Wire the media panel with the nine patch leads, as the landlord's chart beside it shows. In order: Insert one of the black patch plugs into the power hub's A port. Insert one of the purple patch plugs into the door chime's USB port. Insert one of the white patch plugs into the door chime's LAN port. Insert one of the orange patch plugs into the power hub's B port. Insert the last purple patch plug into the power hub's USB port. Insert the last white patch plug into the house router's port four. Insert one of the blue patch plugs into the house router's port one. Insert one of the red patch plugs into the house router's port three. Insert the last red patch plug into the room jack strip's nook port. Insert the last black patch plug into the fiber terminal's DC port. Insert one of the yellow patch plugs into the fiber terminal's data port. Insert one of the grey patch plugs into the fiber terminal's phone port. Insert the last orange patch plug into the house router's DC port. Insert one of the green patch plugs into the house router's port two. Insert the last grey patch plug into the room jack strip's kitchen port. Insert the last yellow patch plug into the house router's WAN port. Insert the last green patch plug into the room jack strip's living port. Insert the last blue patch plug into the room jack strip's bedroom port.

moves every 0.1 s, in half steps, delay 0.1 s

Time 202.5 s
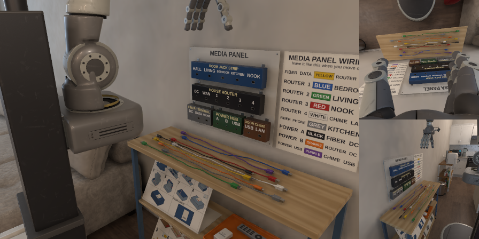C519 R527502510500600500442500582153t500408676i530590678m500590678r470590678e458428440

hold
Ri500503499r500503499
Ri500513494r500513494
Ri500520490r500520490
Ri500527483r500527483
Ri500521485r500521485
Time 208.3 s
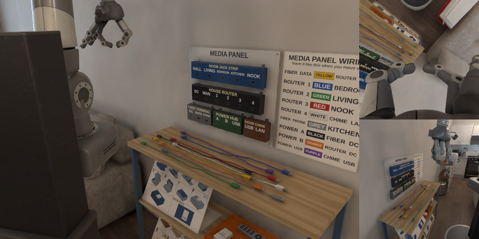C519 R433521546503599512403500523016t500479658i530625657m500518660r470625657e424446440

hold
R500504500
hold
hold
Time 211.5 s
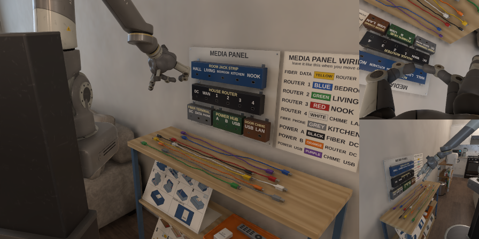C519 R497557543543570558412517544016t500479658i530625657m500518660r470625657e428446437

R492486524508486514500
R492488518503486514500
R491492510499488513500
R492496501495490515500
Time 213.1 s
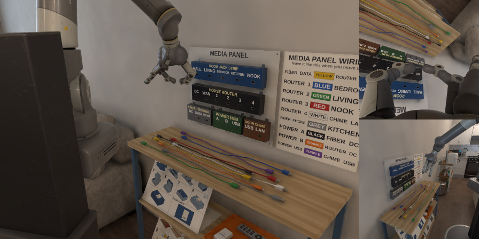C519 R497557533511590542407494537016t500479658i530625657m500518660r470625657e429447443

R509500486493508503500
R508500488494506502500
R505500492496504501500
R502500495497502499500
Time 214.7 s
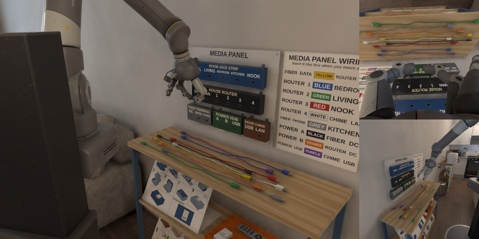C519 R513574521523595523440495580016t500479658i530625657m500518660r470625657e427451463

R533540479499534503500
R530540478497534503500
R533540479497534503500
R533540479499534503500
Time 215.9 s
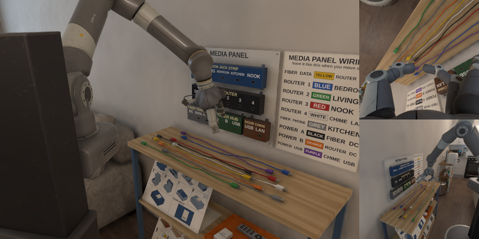C519 R535601506524597500516496599016t500479658i530625657m500518660r470625657e438474497

R533540479501534504500
R533540479503534503500
R533538479501534504500
R533540479501534502500
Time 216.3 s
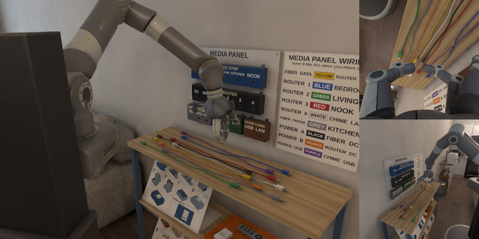C519 R542610502520598494542497591016t500479658i530625657m500518660r470625657e446484504

R536544482503534501500
R541552490503532503500e556550511
R551562504503528503500e562562510
R556568523503518501500e556572513
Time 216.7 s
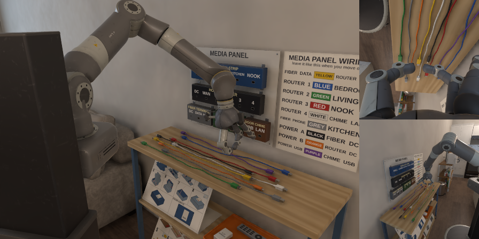C519 R551621499515598491564497577016t500479658i530625657m500518660r470625657e457495508

R553566537e547574512
R536546533e532550505
R521526520e518526502
R508510510501500497500e507510502
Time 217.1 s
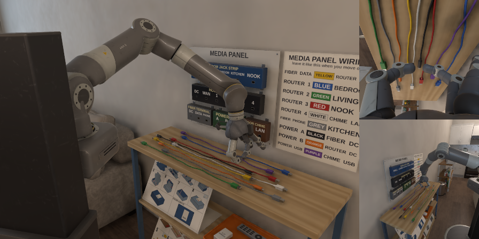C519 R560633505514599490568497573016t500479658i530625657m500518660r470625657e467511510

R502504506
R501502504
hold
hold
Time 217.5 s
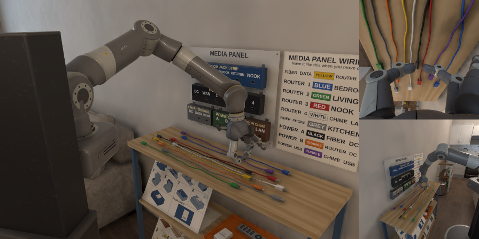C519 R561634506515598491568497573016t500479658i530625657m500518660r470625657e468512511

R508522493
R514544486
R513548489
R507536495500498500500
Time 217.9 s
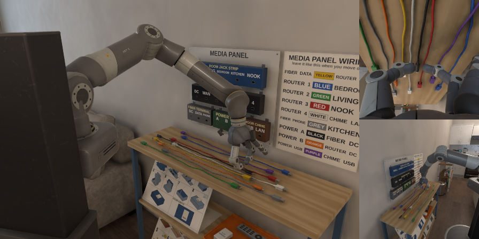C519 R563641505515598490568497573016t500479658i530625657m500518660r470625657e471516510

R501522497
R500512500
R500506500
R500508500
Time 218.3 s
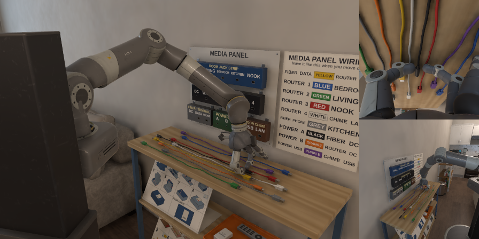C519 R564644504515598490568497574016t500479657i530625657m500518660r470625657e473519510

hold
hold
Rm500495500
hold
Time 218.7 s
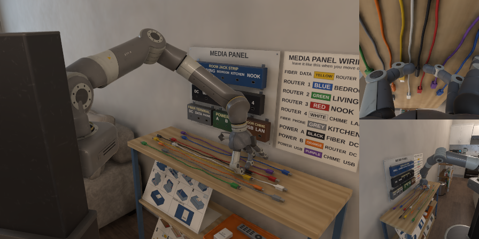C519 R563645504515598491568497574016t500479657i530625657m500518660r470625657e473519510

Rm500495500
Rm500495500
Rm500495500
Rm500495500
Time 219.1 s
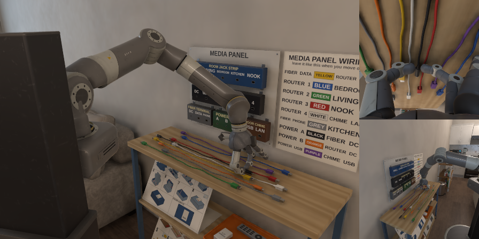C519 R563645504515598491568497574011t500479657i530625657m500513660r470625657e473519510

Rm500495500
Rm500495500
Rm500495500
Rt500503500m500497499
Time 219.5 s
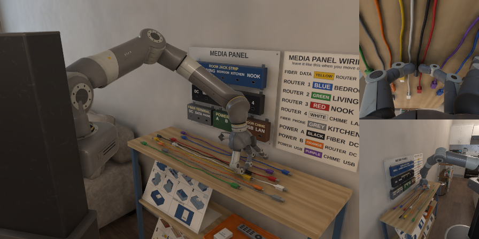C519 R564645504515598491568497574006t500479657i530625657m500508660r470625657e473520510

Rt500510496i500495504m500488492r500495504
Rt500515493i500493506m500479486r500493506
R500502500t500517491i500493506m500476483r500493506
R500492500t500517491i500492506r500492506
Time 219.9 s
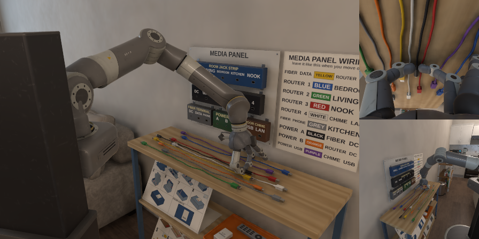C519 R563644504515598490568497574005t500480658i530620661m500508660r470620661e473520510

R500482500t500518490i500492506m500475482r500492506
R500476500i500492506r500492506
R500474500t500519489i500492505r500492505
R500476500i500492505m500477484r500492505
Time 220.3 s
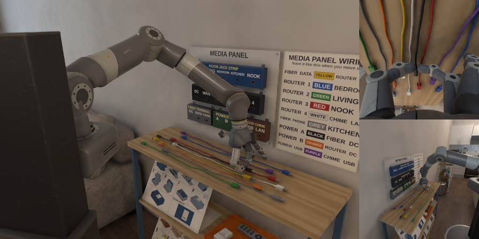C519 R564641504515598491568497574004t500479660i530611668m500506658r470610668e472517510

R500480500t500520487i500492505m500477485r500493504
Ri500492504r500493504
hold
hold
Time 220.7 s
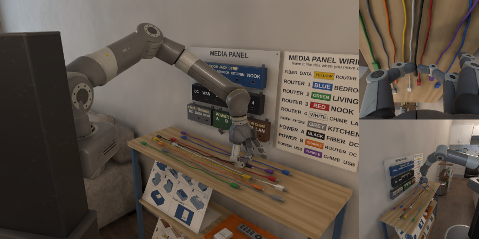C519 R563637504515598491567497574003t500479661i530600674m500505658r470601674e471515510

Rt500521487i500495502r500498501
Ri500502499r500502498
Ri500515491r500513492
Ri500515492m500476484r500515491
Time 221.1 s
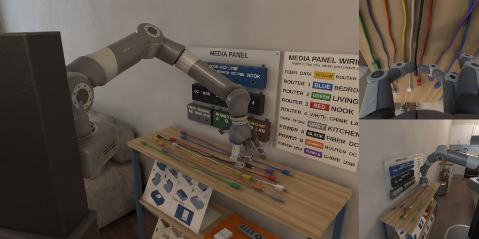C519 R564637504515598491567497574003t500479661i530599674m500505659r470600674e471515510

Ri500514491r500514491
Ri500514490r500514490
Ri500513489r500512490
Ri500510492r500509492
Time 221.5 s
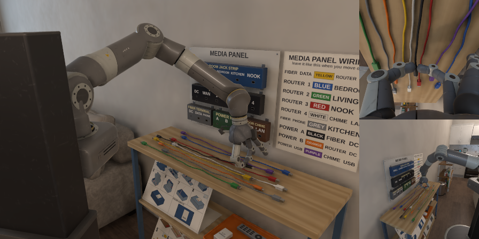C519 R564637504515598491567497574003t500479661i530620661m500505659r470620661e471515510

Ri500504496
hold
hold
hold
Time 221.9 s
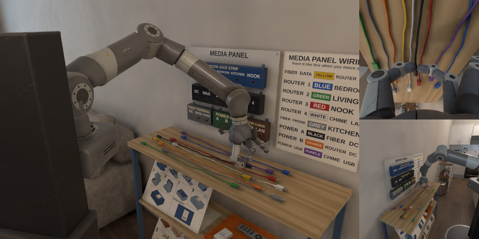C519 R564637504515598491567497574003t500479661i530623658m500505659r470626655e471515510

hold
hold
hold
hold
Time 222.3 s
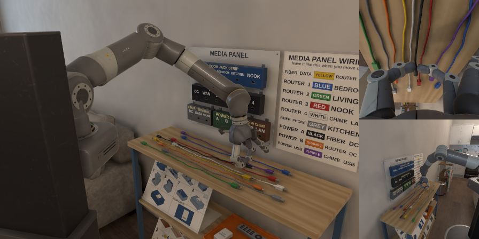C519 R564637504515598491567497574003t500479661i530623658m500505659r470626655e471515510

R501500502
R503504514500496500500
R507510523500492500500
R505528518500494500500
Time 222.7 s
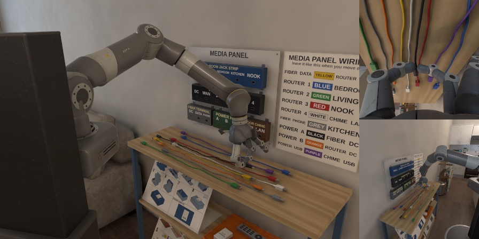C519 R564638506515598491566497575003t500479661i530623658m500505659r470626655e471516510

R502540506
R500530500
hold
hold
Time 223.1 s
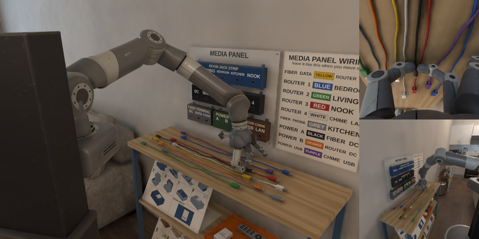C519 R565644508515598491565497576003t500479661i530623658m500505659r470626655e472520511

Rt500506496i500503498m500496496r500498502
Rt500499497m500518501
Rt500498497i500501499m500521501r500499501
Rt500497497m500519502
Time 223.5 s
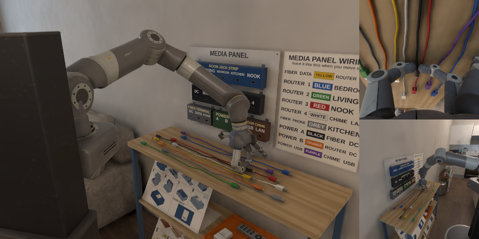C519 R565644508515598491565497576010t500480659i530625657m500513659r470625657e472520511

Rt500498499m500505501
Rm500497500
R500500500
Rm500497500
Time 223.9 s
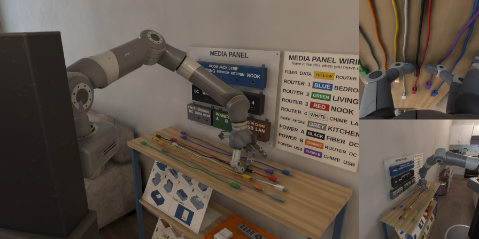C519 R565644508515598491565497576022t500477657i530625656m500522660r470625657e472520511

R498496501
R493470503500498500500
R489448504500496500500e481456496
R487452505500496500500
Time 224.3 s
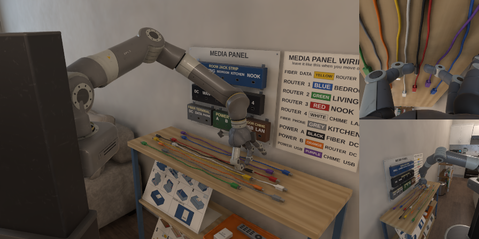C519 R564640508516598492564497577020t500477658i530625657m500520660r470625657e471518511

R488470502
R493486503500498500500
R496492501
hold
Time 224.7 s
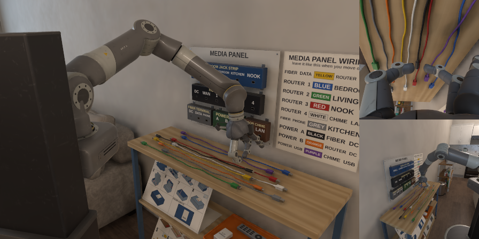C519 R561634509516598492562496578020t500477658i530625657m500520660r470625657e468512511

R500500500
hold
hold
hold
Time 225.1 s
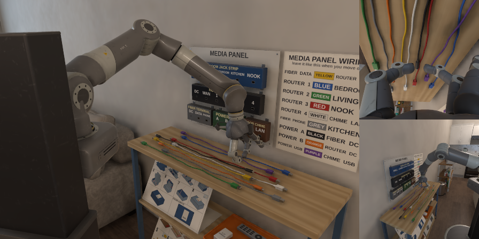C519 R561634509516598492562496578020t500477658i530625657m500520660r470625657e468512511

R508524493t500501500i500499501m500498499r500499501
R515546488498498501500t500504498i500496503m500492496r500495504
R512548491t500501500i500499501m500497499r500499501
R506536498t500506498i500496503m500492497r500495504
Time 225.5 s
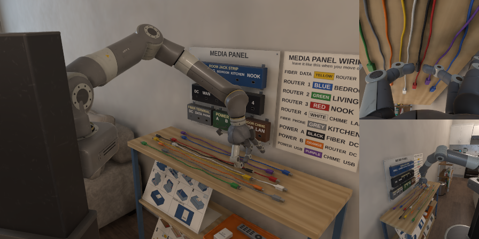C519 R563640507515598491561497579014t500479657i530622659m500516658r470622659e470516511

R502522499t500500501i500502498m500503502r500503498
R501514497
R500506500
Rm500503502
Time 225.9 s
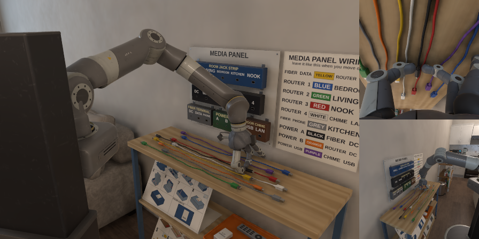C519 R564645507516598491561497579013t500480657i530624658m500516658r470625657e472520511

hold
R500502500m500503503
Rt500499501m500504503
hold
